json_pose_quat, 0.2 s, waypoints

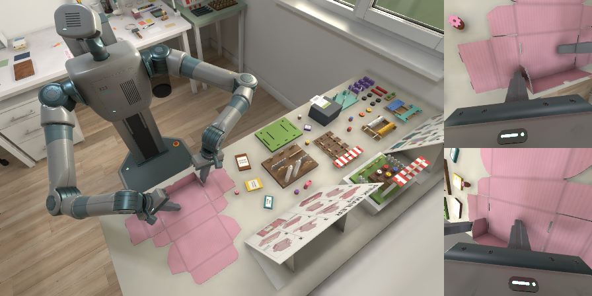R 648 -26 16, 1 52 -86, 0 -86 -52, 0. L 600 127 22, -1 -31 -95, 0 -95 31, 0. Base. Camera 1110 -31 941, -53 28 -80, 54 84 -6
{"right": {"position": [0.648, -0.026, 0.016], "rotation": [0.269, -0.963, 0.002, -0.006], "gripper": 0.000}, "left": {"position": [0.600, 0.127, 0.022], "rotation": [0.157, 0.988, -0.003, -0.004], "gripper": 0.000}, "base": [0.000, 0.000, 0.000]}

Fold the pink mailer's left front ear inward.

{"right": {"position": [0.646, -0.026, -0.004], "rotation": [0.260, -0.966, 0.004, -0.001]}, "left": {"position": [0.599, 0.087, 0.020], "rotation": [0.157, 0.988, -0.002, 0.000]}}
